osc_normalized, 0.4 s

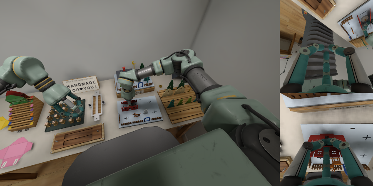R 511 -93 54, 11 0 -99, -64 -77 -7, 0, tips 0 -6 146, 6 2 145, -9 5 146. L 399 159 244, -43 -36 -83, 86 -44 -25, 14, tips 0 15 147, 13 -7 146, -13 -7 147. Base. Head -20 52. Camera 98 -25 671, 57 -21 -79, -34 -94 0

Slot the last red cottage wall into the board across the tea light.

[0.043, -0.010, -0.002, 0.011, 0.097, 0.000, 0.66, 0.000, 0.000, 0.000, 0.000, 0.000, 0.000, 0.000, 0.000, 0.000, 0.000, 0.000, 0.000, 0.000, 0.000, 0.000, 0.80, 0.000, 0.000, 0.000, 0.000, 0.000, 0.000, 0.000, 0.000, 0.000, 0.000, 0.000, 0.000, 0.000, 0.000]
